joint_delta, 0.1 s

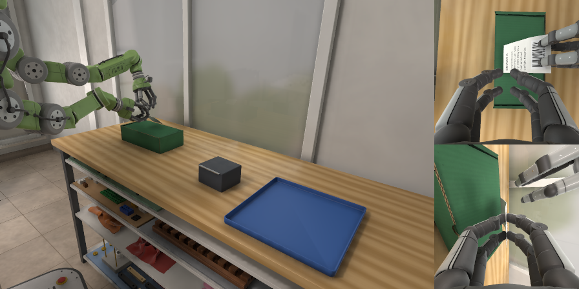R joints -44 -7 62 42 -26 -50 58, 621 169 157, 87 23 -44, 42 11 90, 0, tips 19 -5 145, 18 5 146, -18 5 146, -18 -5 146. L joints 14 44 25 38 72 -131 55, 680 247 170, 11 -39 -92, -97 -26 0, 11, tips 19 13 147, 18 -14 147, -18 -14 146, -18 14 147. Torso joints 736. Base. Camera 96 -1063 508, 58 73 -36, 79 -61 3

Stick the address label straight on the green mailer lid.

R507525472483486523504500t500518489i500470480m500469480r500531479 L479529456491455550475494t500497500i500503500m500503500r500497500 B500500500
